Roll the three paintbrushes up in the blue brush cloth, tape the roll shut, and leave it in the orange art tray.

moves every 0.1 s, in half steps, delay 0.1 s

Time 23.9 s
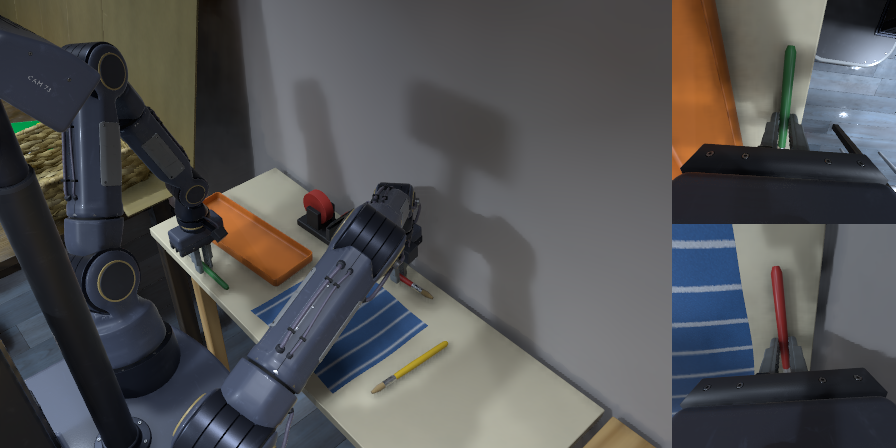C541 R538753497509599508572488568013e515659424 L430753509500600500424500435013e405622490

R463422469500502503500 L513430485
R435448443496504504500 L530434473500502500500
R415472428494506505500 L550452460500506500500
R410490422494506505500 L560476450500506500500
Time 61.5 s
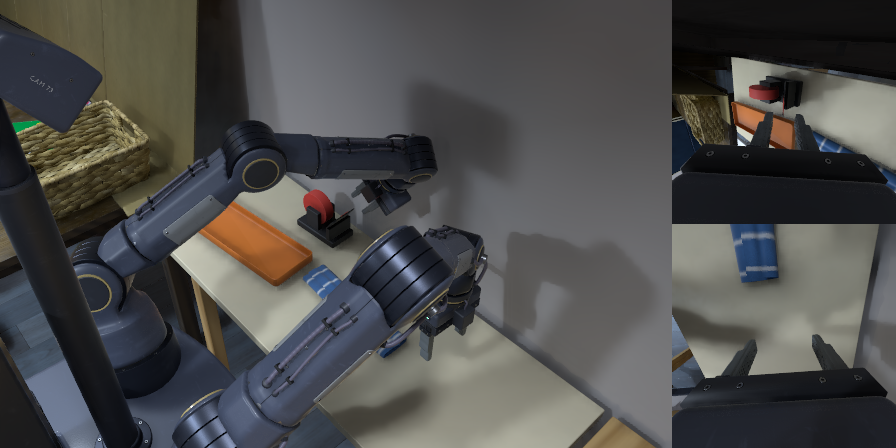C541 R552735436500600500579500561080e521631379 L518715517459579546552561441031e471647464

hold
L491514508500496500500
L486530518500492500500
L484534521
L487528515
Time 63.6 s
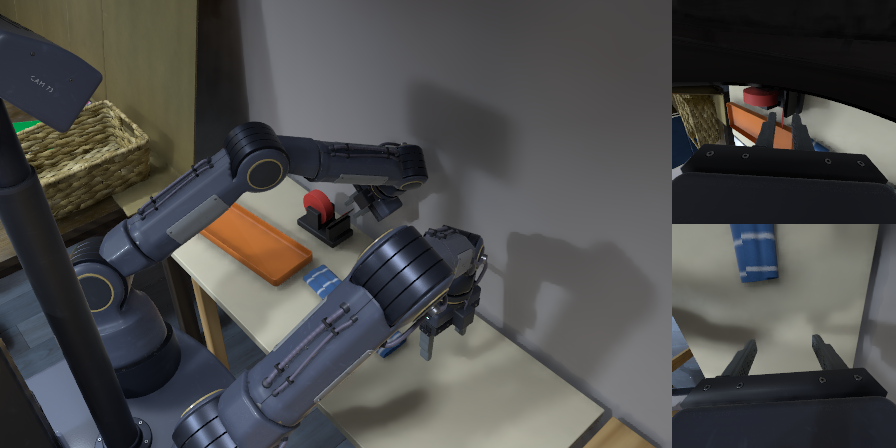C541 R552735436500600500579500561080e521631379 L514724523458579545554562443019e472650467

L499498499500500500497
hold
L497500500500500500497
hold
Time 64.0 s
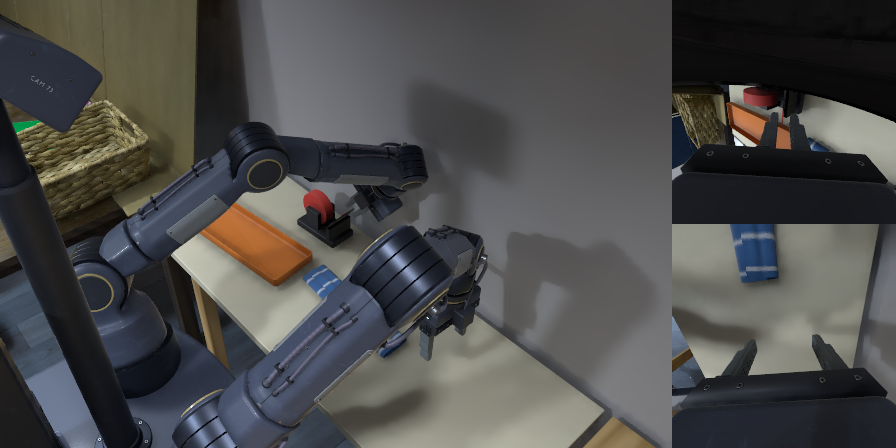C541 R552735436500600500579500561080e521631379 L514724523457579545554562443013e472650467

L497498500500500500497
hold
L497500500499500499497
hold
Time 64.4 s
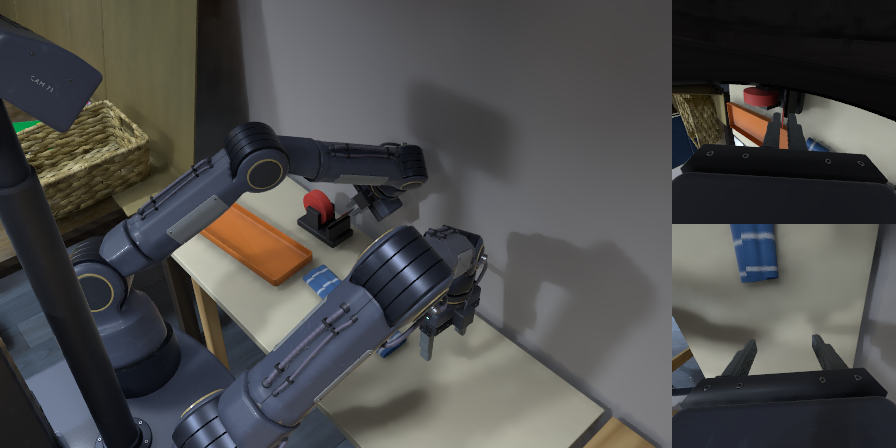C541 R552735436500600500579500561080e521631379 L514724523458579545554562443003e472650467

L497498500500500500497
L499498499
hold
hold
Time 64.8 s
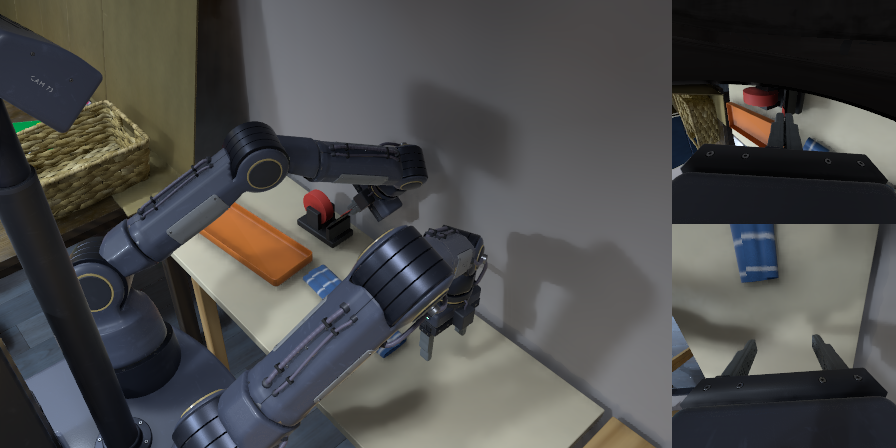C541 R552735436500600500579500561080e521631379 L514724523458579545554562443001e472650467

hold
L490488507500500500507
L485476514
L482464516
L488458508
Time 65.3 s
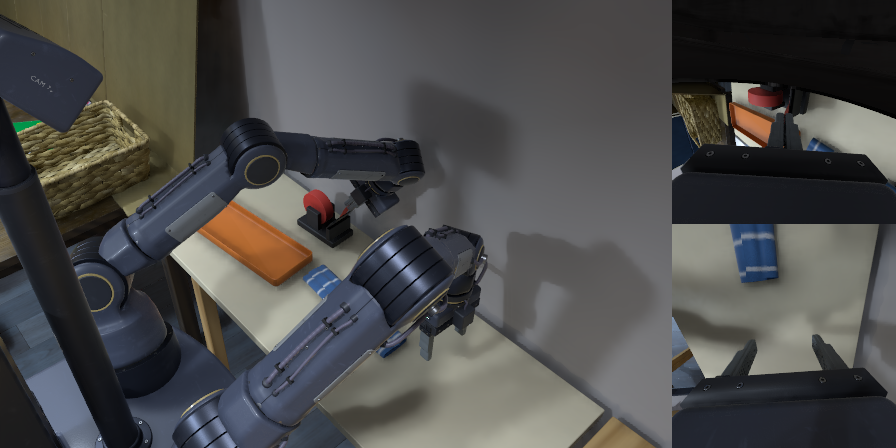C541 R552735436500600500579500561080e521631379 L512722525457579544554562442001e470648468

L499444496501500499500
L509440483500502500500
L512452475493516501500
L508472471484534501500
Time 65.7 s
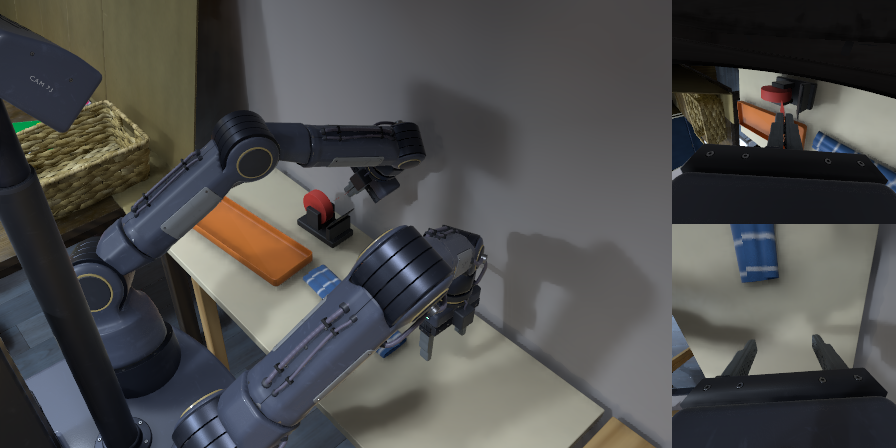C541 R552735436500600500579500561080e521631379 L513711523459580545551561439001e467643467

L506488468479546500500
L504496463476552500500
L506500462474554502500
L505498461474554502500
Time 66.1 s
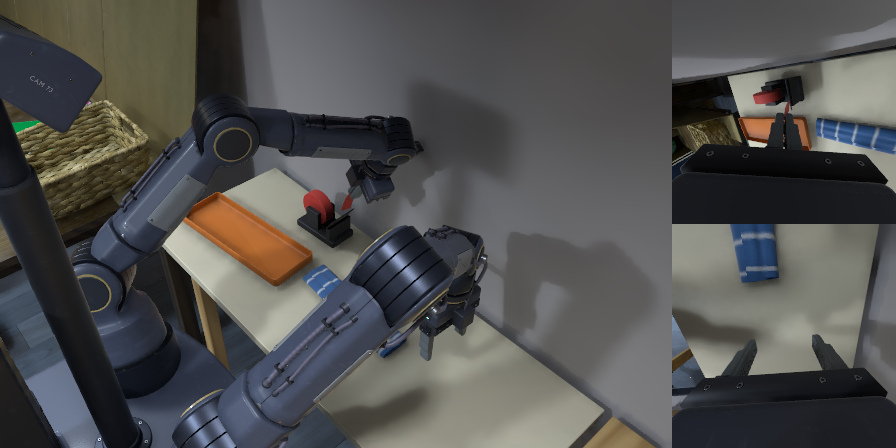C541 R552735436500600500579500561080e521631379 L515710515474586543525549417001e459634466

L505500461474554502500
L505502461474554502500
L505504461474554502500
L503504459474556502500
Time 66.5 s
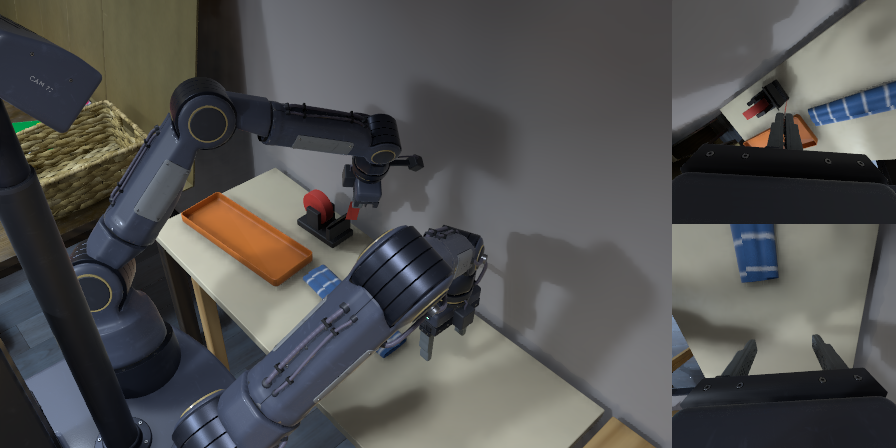C541 R552735436500600500579500561080e521631379 L516710506489594533485531406001e451628470

L502508460474554502500
L503514459474554502500
L505530446474552502500
L507546431474552502500
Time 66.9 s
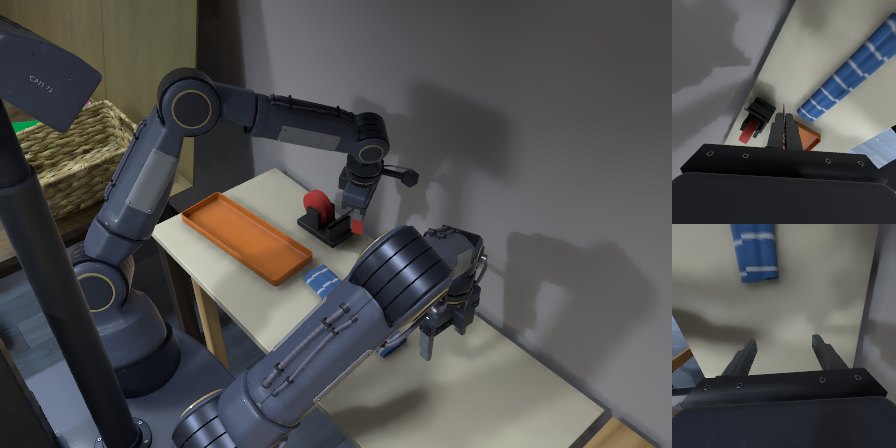C541 R552735436500600500579500561080e521631379 L517713499497598520454517413001e447627475

L506562424476550500500
L507568431477546502500
L507564439479542500500
L505554449483536499500
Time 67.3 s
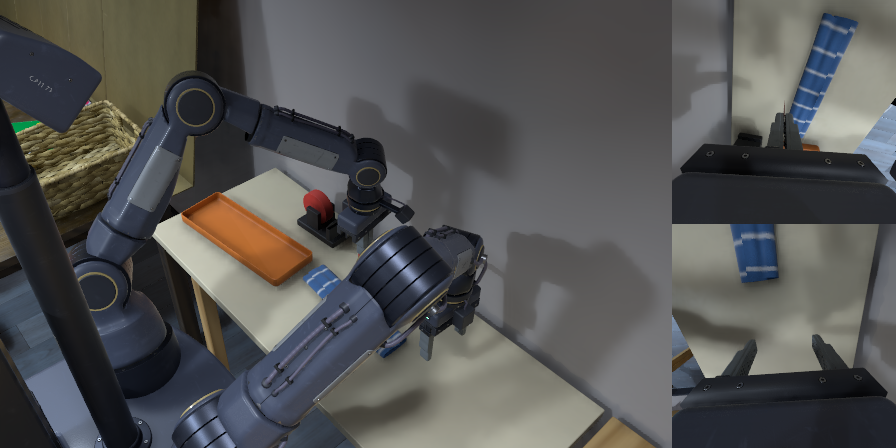C541 R552735436500600500579500561080e521631379 L519727484500600505427503431001e449632479

L501530469489522500500
L499510487
hold
hold
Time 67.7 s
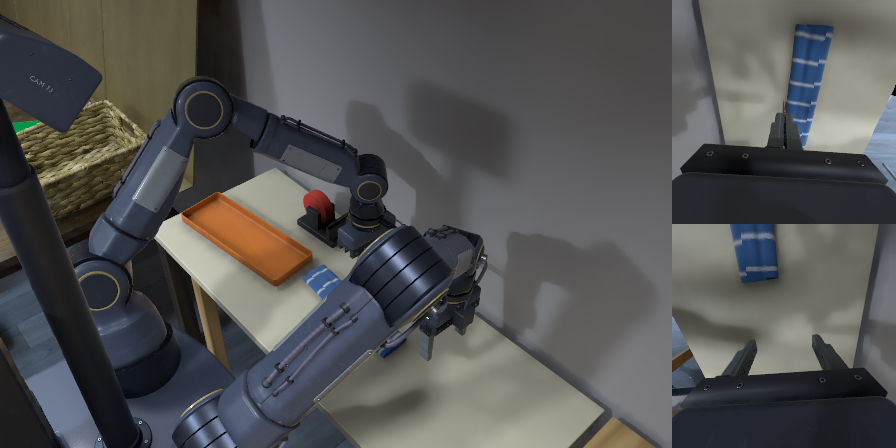C541 R552735436500600500579500561080e521631379 L519731480500600500421500439001e451634481

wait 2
L494514497
L489528494
L481526488
L477510483
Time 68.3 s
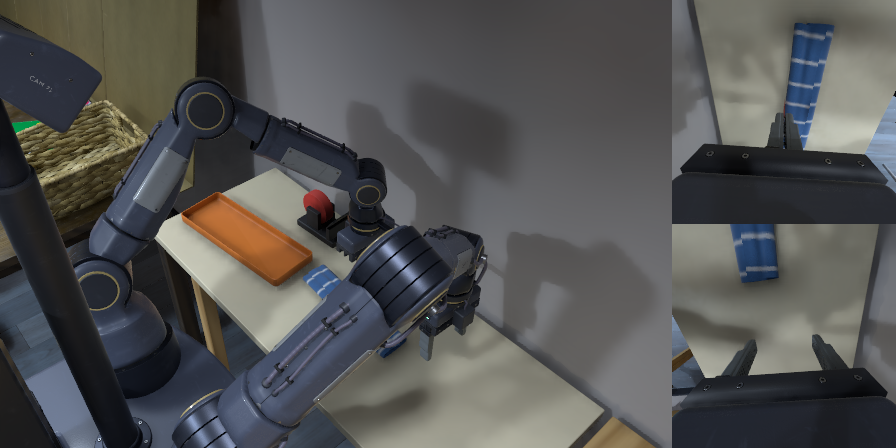C541 R552735436500600500579500561080e521631379 L518735480500600500421500439001e451634481

L473504479
L471506478
L473512479
L474516480e499492487
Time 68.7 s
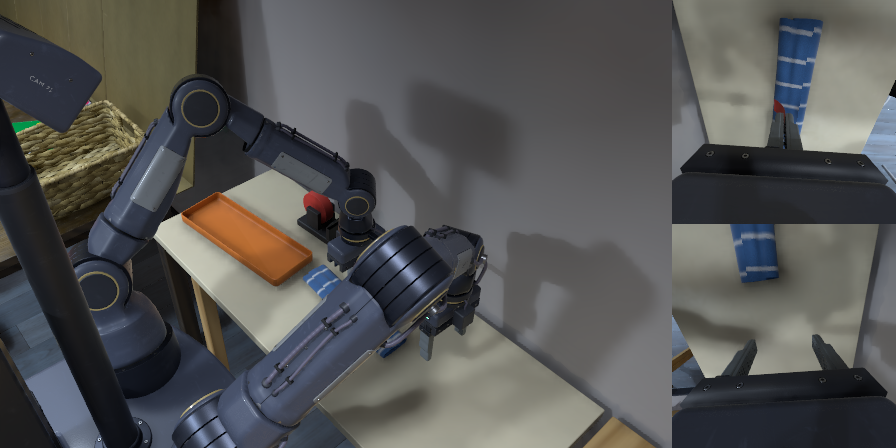C541 R552735436500600500579500561080e521631379 L513736475500600500421500439001e449631479

L475522482e503496489
L479524484
L482528486
L484528488
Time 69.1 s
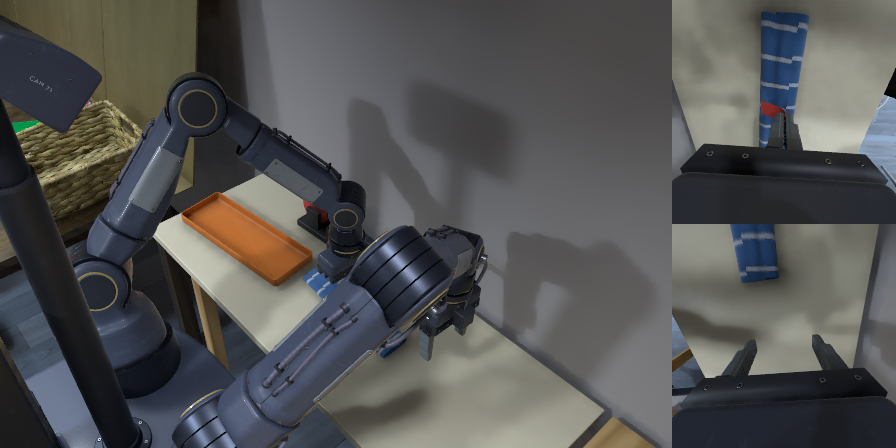C541 R552735436500600500579500561080e521631379 L508742472500600500421500439001e450631478

L486526491
L489522494500500500514
L494514497500500500512
L500506500
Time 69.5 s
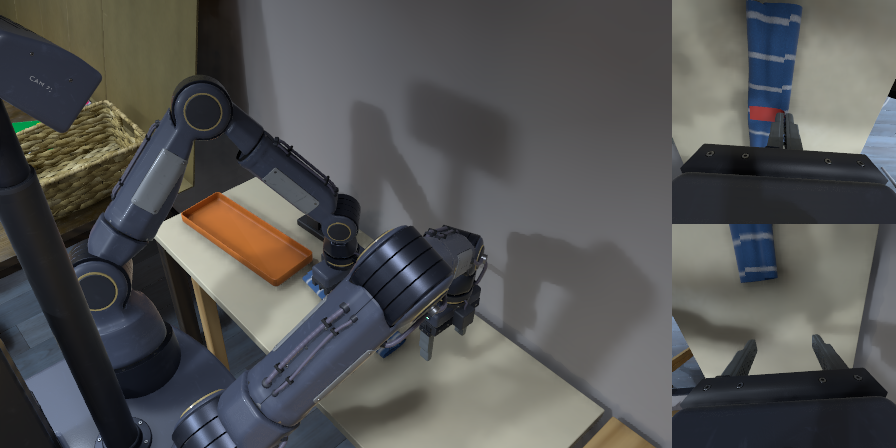C541 R552735436500600500579500561080e521631379 L506747471500600500421500439007e451632477

L503500503
L504500504
L504506504
L503512503
